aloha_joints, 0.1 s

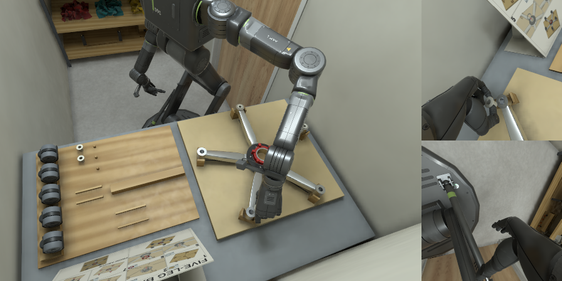R joints -21 5 -3 57 6 -66 60, -42 -211 488, -65 53 -54, 3 -69 -72, 96, tips 15 -12 123, 21 106 124, 4 106 125, -12 107 122, -28 104 102. L joints 79 97 -99 78 82 -45 23, 312 708 937, -16 -5 -99, -80 -58 16, 3, tips 18 -33 106, 18 -58 108, 7 -45 64, -10 -43 57, -21 -42 52. Torso joints 364. Base. Camera 687 720 1776, -46 -30 -84, -68 73 11
[1.371, 1.695, -1.721, 1.365, 1.426, -0.784, 0.396, 0.04, 0.018, -0.033, 0.106, 0.018, -0.058, 0.108, 0.007, -0.045, 0.064, -0.010, -0.043, 0.057, -0.021, -0.042, 0.052, -0.365, 0.081, -0.052, 0.990, 0.111, -1.144, 1.051, 1.00, 0.015, -0.012, 0.123, 0.021, 0.106, 0.124, 0.004, 0.106, 0.125, -0.012, 0.107, 0.122, -0.028, 0.104, 0.102, 0.364, 0.000, 0.000, 0.000]

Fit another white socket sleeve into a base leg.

[1.370, 1.694, -1.720, 1.371, 1.419, -0.786, 0.406, 0.00, 0.018, -0.034, 0.105, 0.019, -0.053, 0.106, 0.007, -0.044, 0.065, -0.010, -0.043, 0.056, -0.021, -0.042, 0.051, -0.365, 0.081, -0.051, 0.990, 0.111, -1.144, 1.051, 1.00, 0.015, -0.012, 0.123, 0.021, 0.106, 0.124, 0.004, 0.106, 0.125, -0.013, 0.107, 0.122, -0.028, 0.104, 0.102, 0.364, 0.000, 0.000, 0.000]
